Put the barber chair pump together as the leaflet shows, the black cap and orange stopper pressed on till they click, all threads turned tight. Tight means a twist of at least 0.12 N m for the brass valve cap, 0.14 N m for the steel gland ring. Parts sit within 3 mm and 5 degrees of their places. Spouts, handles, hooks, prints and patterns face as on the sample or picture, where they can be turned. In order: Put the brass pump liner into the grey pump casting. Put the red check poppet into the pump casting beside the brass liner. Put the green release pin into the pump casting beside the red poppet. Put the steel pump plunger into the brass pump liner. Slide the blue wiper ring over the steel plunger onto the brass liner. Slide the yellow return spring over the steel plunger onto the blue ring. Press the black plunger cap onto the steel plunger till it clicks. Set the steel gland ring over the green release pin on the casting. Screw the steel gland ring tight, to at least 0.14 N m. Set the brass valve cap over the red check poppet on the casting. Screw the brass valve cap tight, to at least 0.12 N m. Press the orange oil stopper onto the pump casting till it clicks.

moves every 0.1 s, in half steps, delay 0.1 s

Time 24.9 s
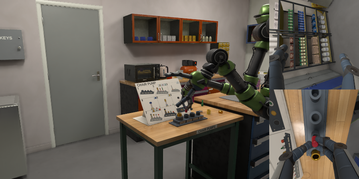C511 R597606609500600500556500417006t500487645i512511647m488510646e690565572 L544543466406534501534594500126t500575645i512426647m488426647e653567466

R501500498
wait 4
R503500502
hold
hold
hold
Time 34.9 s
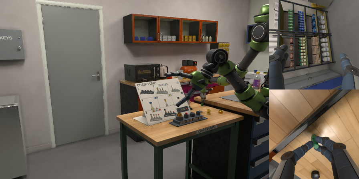C511 R667622716500600500491500400000t500491645i512510647m488506646e692551617 L544543466406534501534594500126t500575645i512426647m488426647e653567466

R501492498
R501486498
R499470495500502500500
R495454485
R482440464500504500500
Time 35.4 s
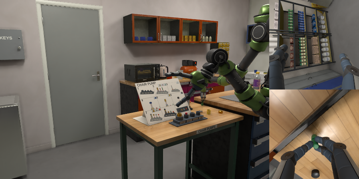C511 R666619715500600500491500400000t500491645i512510647m488506646e692552617 L544543467406534501534594500126t500575645i512426647m488426647e653567466

R466434436
R451442406
R439450387500500500500
R435464375500498500500
R432474371500496500500
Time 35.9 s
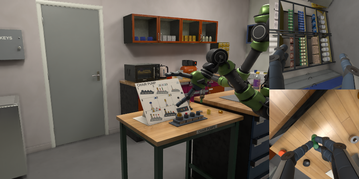C511 R659609702500600500489500401000t500491645i512510647m488506646e692557607 L544543466406534501534594500126t500575645i512426647m488426647e653567466

R432482368499494502500
R432486368499492502500
R430486367499492502500
R429488369497490501500
R429488369498490499500
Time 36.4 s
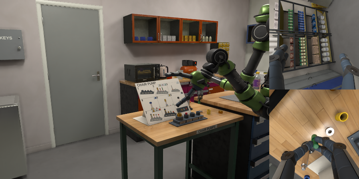C511 R645605677500600501494501400000t500491645i512510647m488506646e693563591 L544543466406534501534594500126t500575645i512426647m488426647e653567466

R429488369498488499500
R431488370500488500500i500492497m500498500
R431488370499486502500
R432488368499484502500
R432488368499484502500
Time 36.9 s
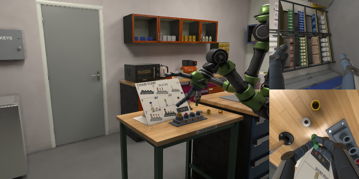C511 R631603652500600501502501400000t500491645i512510647m488506647e695566580 L544543466406534501534594500126t500575645i512426647m488426647e653567466

R432488368498482499500
R431490370498482499500
R434494377497482501500
R439498387499484502500
R452506409499486502500
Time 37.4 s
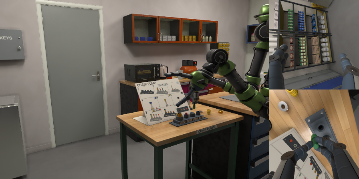C511 R617602627500600501513501401000t500491645i512510647m488506647e696566574 L544543466406534501534594500126t500575645i512426647m488426647e653567466

R464510432
R481510458
hold
R498502492
hold
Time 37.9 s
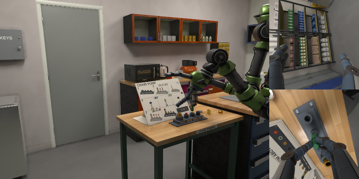C511 R612603617500600501518501402000t500491645i512510647m488506647e695566572 L544543466406534501534594500126t500575645i512426647m488426647e653567466

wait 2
R503498499500498500500
R502500501
R502504501496500500500
R502508501491500499500
R502512501488500497500
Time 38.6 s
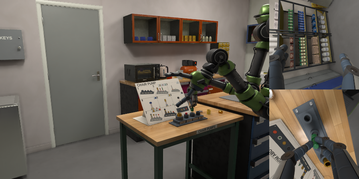C511 R611603616500600500519500402000t500491645i512510647m488506647e695566572 L544543466406534501534594500126t500575645i512426647m488426647e653567466

R501514503488500497500
R502514501
R502514501
R503514499
R503514499
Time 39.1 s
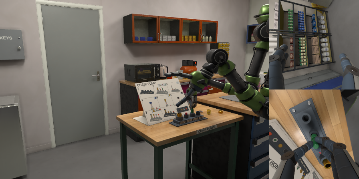C511 R611606617501600493519493402000t500491645i512510647m488506647e693566573 L544543466406534501534594500126t500575645i512426647m488426647e653567466

R503512499
R502512501
R502512501
R503514499
R503514499
